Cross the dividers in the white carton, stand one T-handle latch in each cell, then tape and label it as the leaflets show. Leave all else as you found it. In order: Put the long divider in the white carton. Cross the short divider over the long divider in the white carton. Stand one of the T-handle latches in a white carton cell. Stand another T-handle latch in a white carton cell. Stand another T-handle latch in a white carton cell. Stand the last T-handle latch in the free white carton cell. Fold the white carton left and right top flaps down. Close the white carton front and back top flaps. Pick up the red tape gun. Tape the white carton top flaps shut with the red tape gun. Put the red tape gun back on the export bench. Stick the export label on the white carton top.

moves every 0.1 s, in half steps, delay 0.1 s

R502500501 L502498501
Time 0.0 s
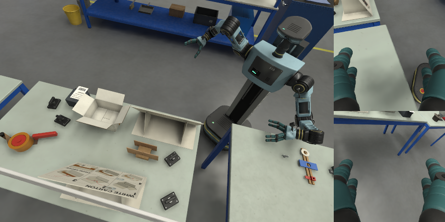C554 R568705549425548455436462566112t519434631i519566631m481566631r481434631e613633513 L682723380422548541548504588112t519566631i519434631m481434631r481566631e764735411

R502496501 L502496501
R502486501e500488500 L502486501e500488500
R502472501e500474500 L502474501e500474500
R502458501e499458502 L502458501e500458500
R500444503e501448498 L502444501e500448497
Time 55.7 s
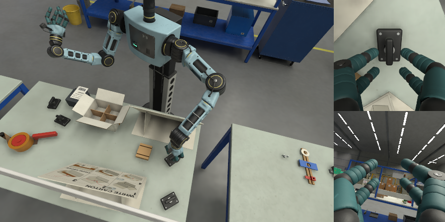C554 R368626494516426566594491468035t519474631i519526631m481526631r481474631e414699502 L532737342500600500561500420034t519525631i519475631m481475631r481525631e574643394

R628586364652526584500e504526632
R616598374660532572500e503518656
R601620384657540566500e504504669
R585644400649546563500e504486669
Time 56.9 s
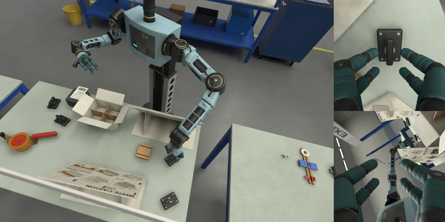C554 R402688455557517419532586540035t519474631i519526631m481526631r481474631e417691561 L532737342500600500561500420034t519525631i519475631m481475631r481525631e573643394

R501562523531510537500e490458545
R498544520523506530500e490466535
R499530514515504521500e492476522
R498518510509502514500
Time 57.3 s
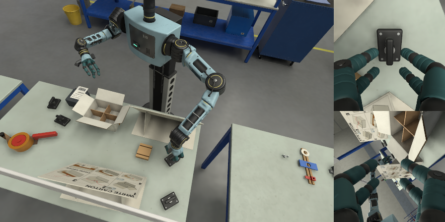C554 R401699458546541421517583553035t519474631i519526631m481526631r481474631e416685567 L532737342500600500561500420034t519525631i519475631m481475631r481525631e573643394

hold
hold
hold
hold
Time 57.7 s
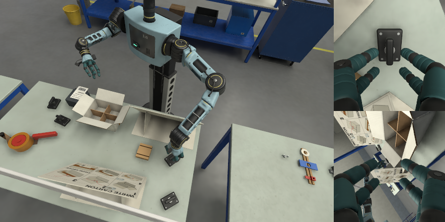C554 R401701459544545422514582555035t519474631i519526631m481526631r481474631e415684568 L532737342500600500561500420034t519525631i519475631m481475631r481525631e573643394

R504518502
R503540500
R504568499
R506584495
R511594485
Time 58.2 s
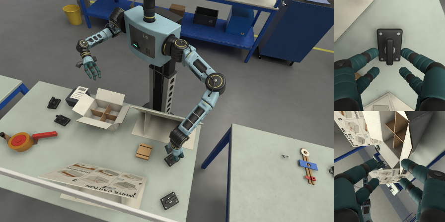C554 R402707458544545422514582555035t519474631i519526631m481526631r481474631e417686567 L532737342500600500561500420034t519525631i519475631m481475631r481525631e573643394

R518594475
R528580458
R532566447
R532546447
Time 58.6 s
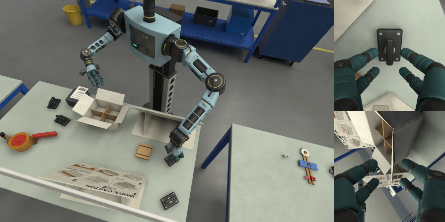C554 R405721454544544422514582555035t519474631i519526631m481526631r481474631e418691562 L532737342500600500561500420034t519525631i519475631m481475631r481525631e573643394

R528532456
R518518472
hold
R503502497
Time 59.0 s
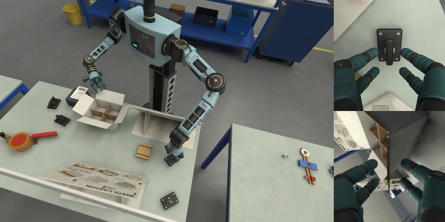C554 R409727447544545422514582555035t519474631i519526631m481526631r481474631e418693558 L532737342500600500561500420034t519525631i519475631m481475631r481525631e573643394

hold
hold
Rt500504501i500494500m500494500r500506500
hold
Rt500505500
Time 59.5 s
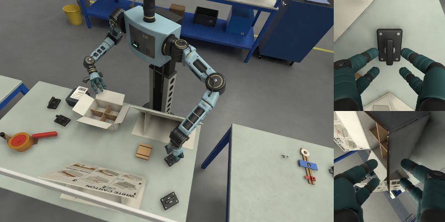C554 R409727446544545422514582555032t519476631i519524631m481524631r481476631e418693558 L532737342500600500561500420034t519525631i519475631m481475631r481525631e573643394

Rt500506500i500494500m500494500r500506500
Rt500506500i500494500m500494500r500506500
Rt500505500
Rt500506500i500494500m500494500r500506500
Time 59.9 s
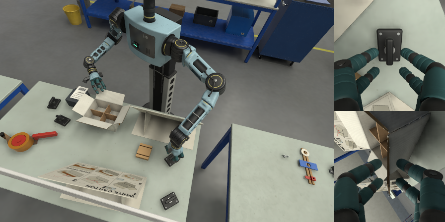C554 R409727446544545422514582555018t519483631i519517631m481517631r481483631e418693558 L532737342500600500561500420034t519525631i519475631m481475631r481525631e573643394

Rt500506500i500494500m500494500r500506500
Rt500506500i500494500m500494500r500506500
Rt500506500i500494500m500494500r500506500
Rt500506500i500494500m500494500r500506500
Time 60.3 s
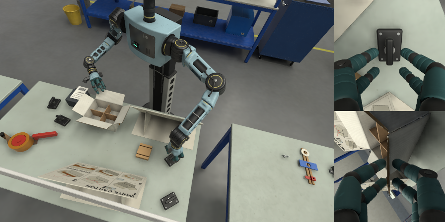C554 R409727446544545422514582555005t519489631i519511631m481511631r481489631e418693558 L532737342500600500561500420034t519525631i519475631m481475631r481525631e573643394

Rt500501500i500494500m500494500r500506500
Rt500506497i500492496m500492496r500508496
Rt500515491i500478487m500478487r500522487
Rt500524485i500468476m500467476r500533475
Rt500524485i500466474m500466474r500535474
hold
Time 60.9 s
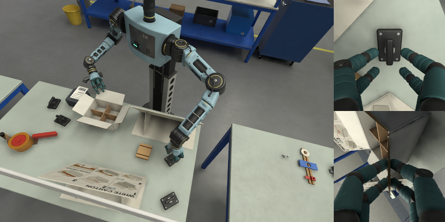C554 R409727446544545422514582555000t519493630i519506631m481506631r481493631e418693558 L532737342500600500561500420034t519525631i519475631m481475631r481525631e573643394

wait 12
R495498504500498500500
R488500505500494500500
R481500505500488500500
R474500506500482500500
R465500505500478500500
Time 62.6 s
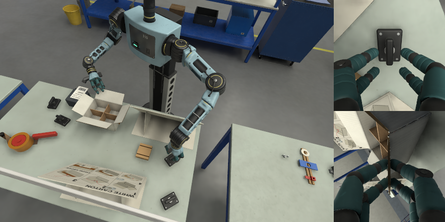C554 R407727447547545424512582556000t519493630i519506631m481506631r481493631e415693556 L532737342500600500561500420034t519525631i519475631m481475631r481525631e573643394

R460500505500474500500
R456500503500470500500
R452500501500470500500
R450500500500470500500
